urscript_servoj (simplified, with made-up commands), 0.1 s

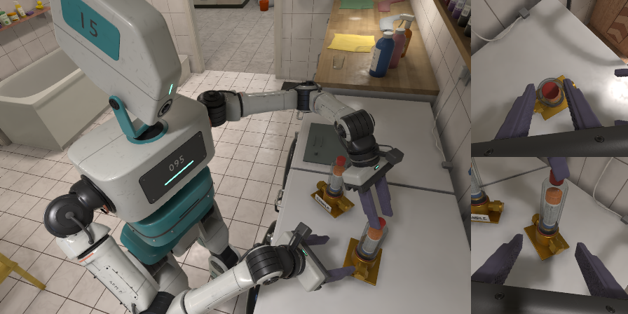R joints 42 3 -39 96 -134 73 -13, 536 128 998, 35 72 -60, 90 -43 1, 85. L joints 82 51 -65 99 -107 84 31, 590 253 1059, 47 -11 -88, -23 -97 0, 45. Torso joints 388. Base. Camera 602 -267 1702, -50 53 -69, 78 62 -10
right: servoj([0.7417, 0.0558, -0.6742, 1.6681, -2.3446, 1.2696, -0.2243])
right: rq_move(86)
left: servoj([1.4285, 0.8959, -1.1426, 1.7217, -1.8735, 1.4674, 0.5421])
left: rq_move(165)
set_torso([0.388])
set_base([0.000, 0.000, 0.0000])

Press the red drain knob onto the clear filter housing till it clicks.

left: servoj([1.4983, 0.9008, -1.1061, 1.7319, -1.8184, 1.5543, 0.5430])
left: rq_move(86)
set_base([0.000, 0.000, -0.0001])
